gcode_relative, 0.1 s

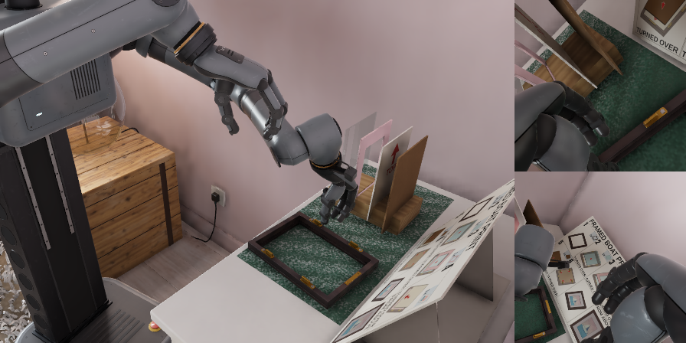R 589 -14 367, 10 7 -99, 90 41 12, 40, tips 17 19 124, 26 75 125, 6 75 125, -15 76 121. L 669 206 72, -9 -23 -97, -31 -92 24, 30, tips 17 -23 124, 26 -70 125, 6 -70 125, -13 -40 67. Base. Camera 907 -543 666, -42 73 -53, 86 51 2

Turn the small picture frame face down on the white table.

T1 G91 G1 X0.0 Y0.0 Z0.0 A0.0 B0.0 C0.0 S39.8
T2 G91 G1 X2.4 Y0.1 Z-1.2 A0.0 B0.0 C0.0 S30.5
